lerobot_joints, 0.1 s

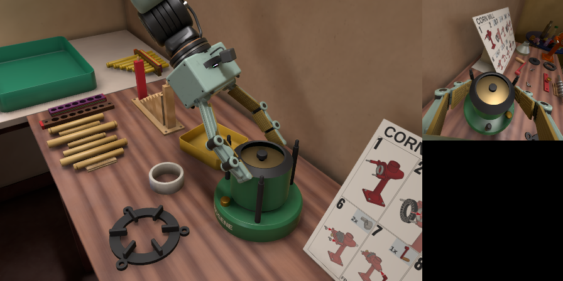R joints 9 50 102 -88 39 -41, 886 -350 932, 24 -67 -70, -94 -34 0, 125. Torso joints 155. Camera 480 -800 1397, 44 69 -58, 84 -54 0
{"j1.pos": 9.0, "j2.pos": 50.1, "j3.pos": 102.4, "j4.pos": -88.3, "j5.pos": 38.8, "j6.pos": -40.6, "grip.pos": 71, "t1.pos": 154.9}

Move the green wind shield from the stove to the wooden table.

{"j1.pos": 9.0, "j2.pos": 47.6, "j3.pos": 102.3, "j4.pos": -84.9, "j5.pos": 38.9, "j6.pos": -44.8, "grip.pos": 66, "t1.pos": 155.1}
